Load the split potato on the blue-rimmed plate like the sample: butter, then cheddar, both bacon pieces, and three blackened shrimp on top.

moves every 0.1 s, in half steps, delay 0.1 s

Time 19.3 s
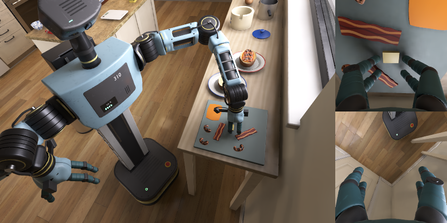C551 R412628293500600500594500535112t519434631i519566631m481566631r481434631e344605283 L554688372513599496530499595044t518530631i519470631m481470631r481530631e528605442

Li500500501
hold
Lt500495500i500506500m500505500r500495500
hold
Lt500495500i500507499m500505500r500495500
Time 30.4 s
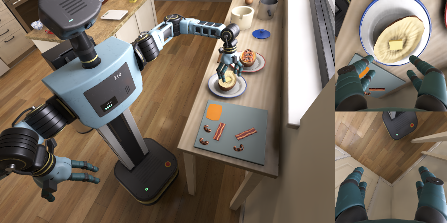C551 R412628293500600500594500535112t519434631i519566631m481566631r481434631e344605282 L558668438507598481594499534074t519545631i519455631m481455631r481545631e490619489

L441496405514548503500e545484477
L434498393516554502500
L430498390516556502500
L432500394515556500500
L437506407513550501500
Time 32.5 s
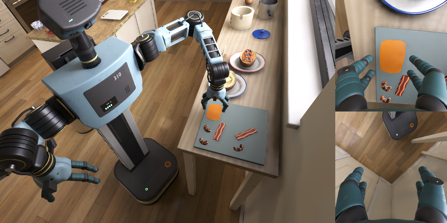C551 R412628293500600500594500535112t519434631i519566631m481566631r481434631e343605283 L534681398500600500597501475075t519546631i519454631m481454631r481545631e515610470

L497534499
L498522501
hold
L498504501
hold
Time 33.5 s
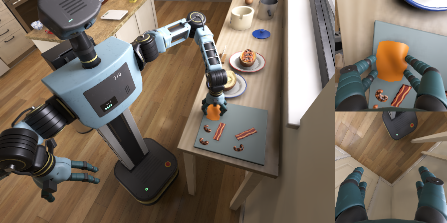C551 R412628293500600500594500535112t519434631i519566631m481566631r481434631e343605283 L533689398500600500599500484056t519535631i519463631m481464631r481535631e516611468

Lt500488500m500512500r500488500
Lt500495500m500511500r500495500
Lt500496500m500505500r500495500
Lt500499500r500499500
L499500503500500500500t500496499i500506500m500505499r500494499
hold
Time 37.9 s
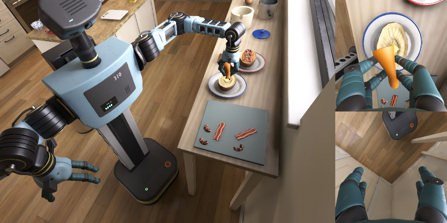C551 R412628293500600500594500535112t519434631i519566631m481566631r481434631e344605283 L557667443499600499594501467026t519512631i519470631m481486631r481513631e495616487

L503520512e496504502
Le498502501
hold
hold
hold
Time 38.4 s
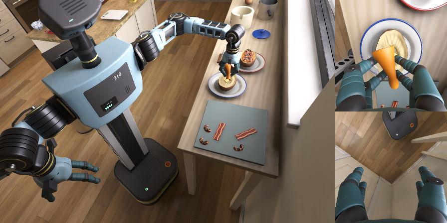C551 R412628293500600500594500535112t519434631i519566631m481566631r481434631e344605283 L559671446500600500594500466026t519512631i519470631m481486631r481513631e494617487

L498510501
L498522501
L498526501
L498522501
L498514501t500505500m500496500r500504500
Lt500513501i500499500m500488501r500513501
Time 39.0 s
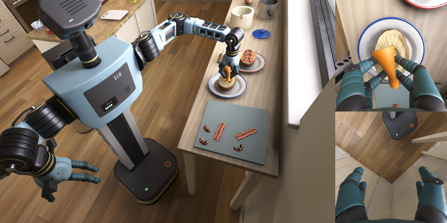C551 R412628293500600500594500535112t519434631i519566631m481566631r481434631e344605283 L559675446500600500594500466026t519512631i519470631m481486631r481513631e494617487

Lt500518500i500498499m500483500r500518500
Lt500515500i500498500r500515500
hold
hold
hold
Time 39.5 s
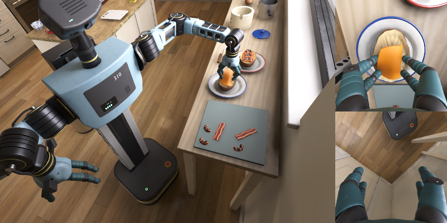C551 R412628293500600500594500535112t519434631i519566631m481566631r481434631e344605283 L559676446500600500594500466048t519532631i519468631m481469631r481531631e494616487

hold
hold
hold
hold
hold
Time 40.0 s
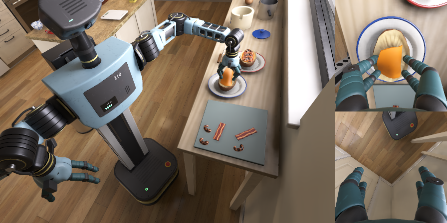C551 R412628293500600500594500535112t519434631i519566631m481566631r481434631e344605283 L559675446500600500594500466048t519532631i519467631m481468631r481532631e494616487

Lt500503500i500497500m500496500r500504500
Lt500515500i500485500m500484500r500516500
Lt500519500i500481500m500480500r500520500
hold
hold
hold
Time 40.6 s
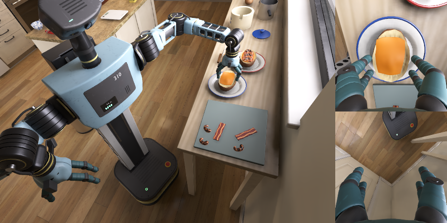C551 R412628293500600500594500535112t519434631i519566631m481566631r481434631e344605283 L559675446500600500594500466084t519550631i519450632m481450631r481550631e494616487

Lr500501500
hold
hold
L497488499t500491500i500508500m500510500r500491500
L496478495t500489500i500511500m500512500r500488500
L494462485500502500500t500489500i500511500m500512500r500488500
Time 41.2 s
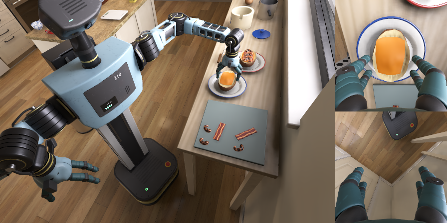C551 R412628293500600500594500535112t519434631i519566631m481566631r481434631e344605283 L559675446500600500594500466084t519550631i519450631m481450631r481550631e494616487

L489454474t500489500i500511500m500512500r500489500
L487460458500504500500t500488500i500511500m500512500r500488500
L481474443t500488500i500511500m500512500r500488500
L475488426500504500500t500495500i500511500m500506500r500490500
L471496410500506500500t500495500i500505500m500505500r500495500
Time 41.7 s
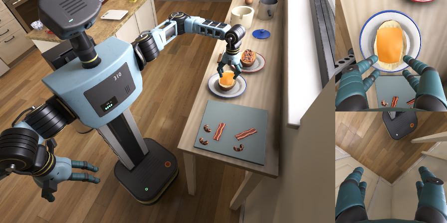C551 R412628293500600500594500535112t519434631i519566631m481566631r481434631e344605282 L557667438500600500593500464045t519529631i519468632m481470631r481531631e498615485

L468498392500506500500t500498500m500502500
L462498377499508503500t500495499i500505499m500507499r500495499
L457498362498508501500t500499500i500502500m500501500r500499500
L455500352498508501500i500502500m500501500r500499500
L453500351498508501500e572466413
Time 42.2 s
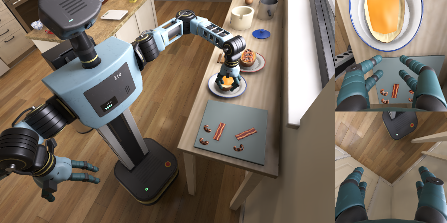C551 R412628293500600500594500535112t519434631i519566631m481566631r481434631e344605282 L551667416500600501592500460035t519525631i519474631m481475631r481526631e507611478

L456500358498508501500e567460407
L459498372498508501500
L464500387498508501500
L469512405
L475526419497504499500
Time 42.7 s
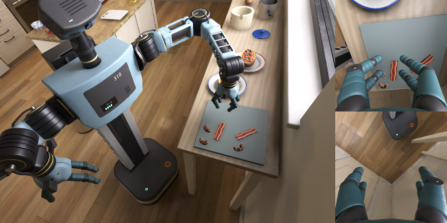C551 R412628293500600500594500535112t519434631i519566631m481566631r481434631e344605283 L542667386500600501589501455035t519526631i519474631m481474631r481526631e522603459

L480540437497504499500
L486548452
L491544469
L496532484
L496518495
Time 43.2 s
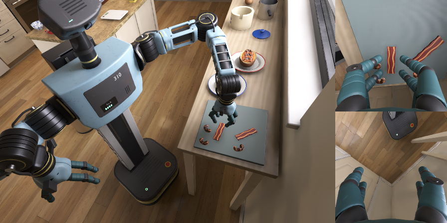C551 R412628293500600500594500535112t519434631i519566631m481566631r481434631e343605283 L538675372500600501588500452035t519526631i519474631m481474631r481526631e526603446

hold
hold
hold
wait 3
L502500504
hold
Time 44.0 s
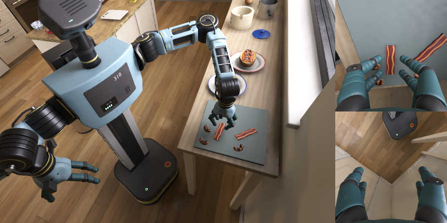C551 R412628293500600500594500535112t519434631i519566631m481566631r481434631e343605283 L538678371500600500588500452035t519526631i519474631m481474631r481526631e527604445

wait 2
L498498501
hold
L497498499
L489498489
L482498477
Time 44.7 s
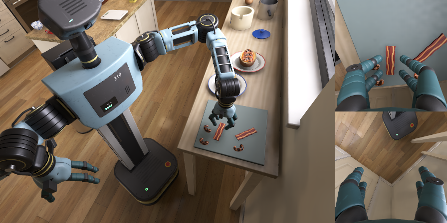C551 R412628293500600500594500535112t519434631i519566631m481566631r481434631e343605283 L538678371500600500588500452035t519526631i519474631m481474631r481526631e527604445

L476498469
L475498467
L481500475
hold
hold
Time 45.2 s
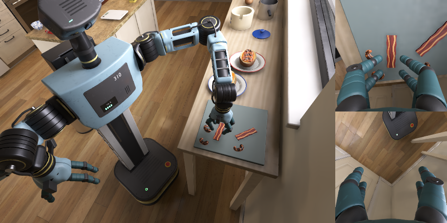C551 R412628293500600500594500535112t519434631i519566631m481566631r481434631e343605283 L534678365500600500588500452035t519526631i519474631m481474631r481526631e528604439

hold
hold
hold
L508498514
L516498528
L521498539500502500500
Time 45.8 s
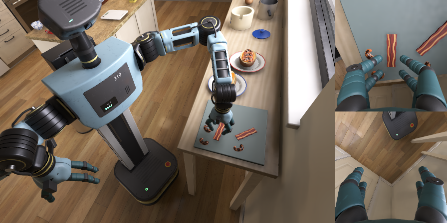C551 R412628293500600500594500535112t519434631i519566631m481566631r481434631e343605283 L534678365500600500588500452035t519526631i519474631m481474631r481526631e528604439

L521500539
L513500527
L506500515
hold
hold
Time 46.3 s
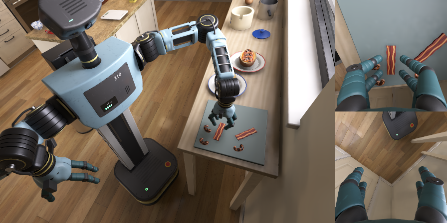C551 R412628293500600500594500535112t519434631i519566631m481566631r481434631e343605283 L538678372500600500587500452035t519526631i519474631m481474631r481526631e527605445

L498498501
hold
L495498493
L488498481e504490479
L481500471
L477498466
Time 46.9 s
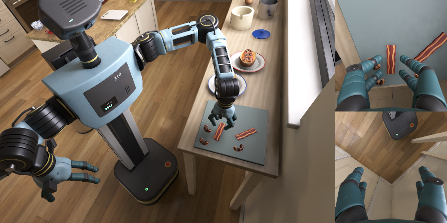C551 R412628293500600500594500535112t519434631i519566631m481566631r481434631e343605283 L537678371500600500587500451035t519526631i519474631m481474631r481526631e527604444

L481498471
L488498481
hold
hold
L499500503
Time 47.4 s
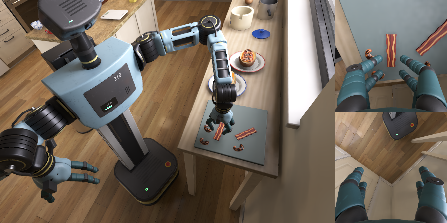C551 R412628293500600500594500535112t519434631i519566631m481566631r481434631e344605283 L534678365500600500587500451035t519526631i519474631m481474631r481526631e528603439

hold
L500500504
L506500515
L513500527
L518500538
L519500540
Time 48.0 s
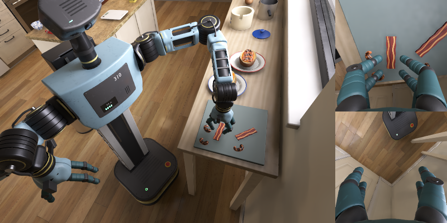C551 R412628293500600500594500535112t519434631i519566631m481566631r481434631e343605283 L535678367500600500587500452035t519526631i519474631m481474631r481526631e528603441

L512500530
hold
hold
hold
L501512502
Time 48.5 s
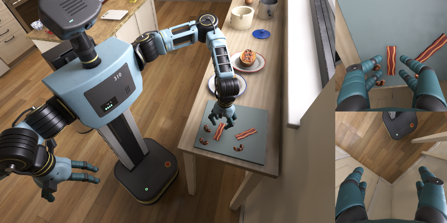C551 R412628293500600500594500535112t519434631i519566631m481566631r481434631e344605283 L538678372500600500587500452035t519526631i519474631m481474631r481526631e527604445

L501526502
L502544504
L502552504
L500544504
L499530503
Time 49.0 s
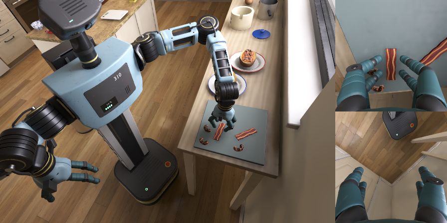C551 R412628293500600500594500535112t519434631i519566631m481566631r481434631e344605283 L538684372500600500587500452035t519526631i519474631m481474631r481526631e527606444

L499514503
hold
hold
L498500501t500494500i500506500m500505500r500495500
hold
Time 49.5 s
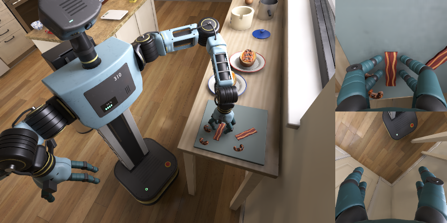C551 R412628293500600500594500535112t519434631i519566631m481566631r481434631e343605283 L538688373500600500587500452035t519526631i519474631m481474631r481526631e527608444

Lt500494500i500506500m500505500r500495500
Lt500495500i500505500m500505500r500495500
Lt500499500i500501500m500503500r500498500
Lt500498499i500503499r500498499
L499500503t500499500i500502500m500503500r500497500
L503500507500498500500t500498499i500503499m500502499r500498499
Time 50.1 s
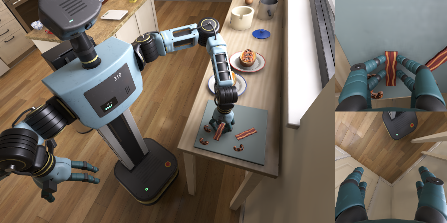C551 R412628293500600500594500535112t519434631i519566631m481566631r481434631e344605283 L538688372500600500587500452019t519517631i519482631m481481631r481519631e527608444

L511500515r500499500
L522498528500496500500r500499500
L533498538500496500500t500499500
L539498547500494500500
L543500551500494500500
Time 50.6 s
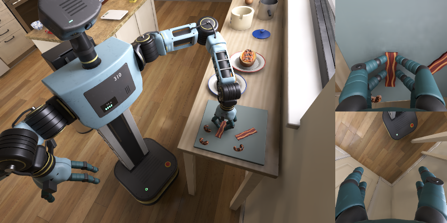C551 R412628293500600500594500535112t519434631i519566631m481566631r481434631e343605283 L543688378500600500589500454015t519516630i519484630m481483630r481517631e526608448

L545500551500494500500e489496531
L546500552500492500500
L546500552
L546500552500492500500
L546498552
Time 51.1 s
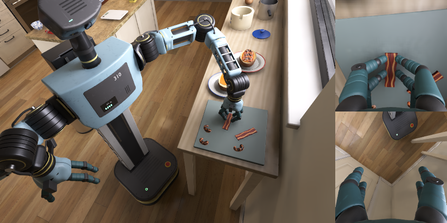C551 R412628293500600500594500535112t519434631i519566631m481566631r481434631e343605283 L552689388499600500591501458015t519515630i519484630m481483630r481517631e524608454

L545498551501492497500
L545498551501494497500
L545500551501492497500
L542500549500494500500
L539500547500494500500
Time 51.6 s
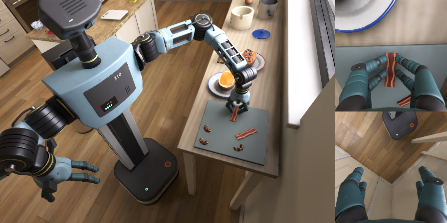C551 R412628293500600500594500535112t519434631i519566631m481566631r481434631e343605283 L563688400500600500593500463015t519515630i519484630m481483630r481517631e521609460

L531500539
L522498528502496499500
L511498515t500502500i500498500m500498500r500502500
Lt500506501i500495501m500495501r500505500
Lt500508501i500493501m500494501r500506501
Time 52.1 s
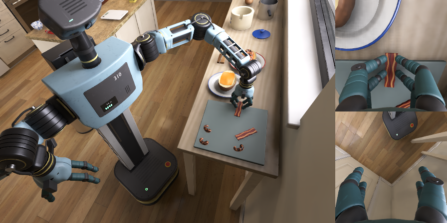C551 R412628293500600500594500535112t519434631i519566631m481566631r481434631e343605283 L568688405500600500594501465017t519516631i519483630m481482630r481517631e521609461

Lr500505500
Lt500503500i500496500
Lm500498500
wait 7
L497500497
L495500493
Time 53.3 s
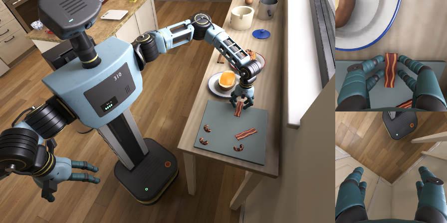C551 R412628293500600500594500535112t519434631i519566631m481566631r481434631e343605283 L568688406500600501594500465031t519523631i519477631m481476631r481523631e521609461

L494498492
L496498491
L495498493
hold
L497498499
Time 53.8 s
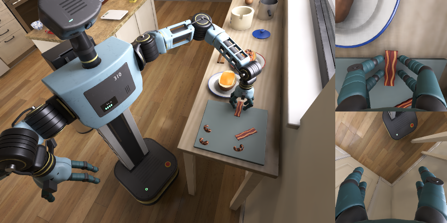C551 R412628293500600500594500535112t519434631i519566631m481566631r481434631e343605283 L567689404500600501594500466031t519523631i519477631m481476631r481523631e521609460

Lt500495500i500505500m500505500r500496500
hold
Lt500494500i500505500m500505500r500496500
Li500504500m500505500r500496500
Li500502500m500502500r500499500
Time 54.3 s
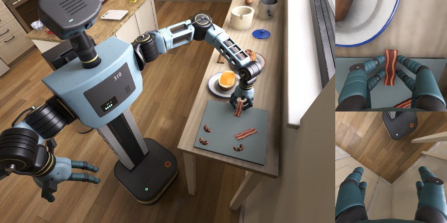C551 R412628293500600500594500535112t519434631i519566631m481566631r481434631e343605283 L567688404500600501594500466021t519518631i519481631m481481631r481520631e521609460

Li500502500m500502500r500498500
Lt500498500
L500500504i500502500
L501500508m500501500r500499500
L502500510m500502500r500498500
L502498510
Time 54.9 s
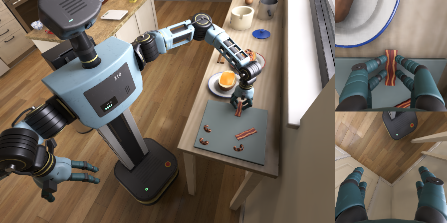C551 R412628293500600500594500535112t519434631i519566631m481566631r481434631e343605283 L567688404500600501594500465015t519515631i519484631m481483631r481517631e521609460

L501498508t500501500i500499500m500499500r500501500
Lt500506500i500495500m500495500r500505500
Lt500508500i500492500m500492500r500507500
Lt500507500
hold
